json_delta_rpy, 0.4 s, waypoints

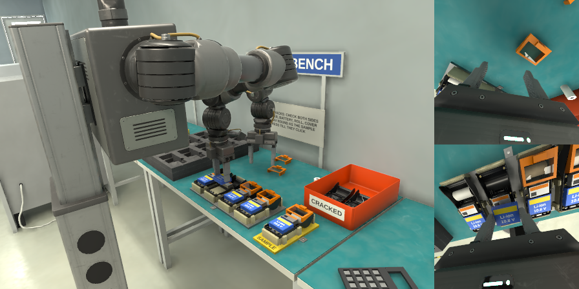R 338 66 85, 0 -1 -100, 5 -100 1, 52. L 551 119 62, -14 -10 -98, 59 -80 0, 78. Base. Camera -121 -793 553, 44 83 -34, 87 -49 -8

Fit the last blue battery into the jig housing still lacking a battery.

{"right": {"position": {"x": -13.0, "y": 4.7, "z": -21.7}, "rotation": {"roll": 0.0, "pitch": 0.0, "yaw": 3.0}, "grip": 0.38}, "left": {"position": {"x": 54.8, "y": -16.9, "z": -12.7}, "rotation": {"roll": 5.3, "pitch": -7.3, "yaw": -19.2}}}
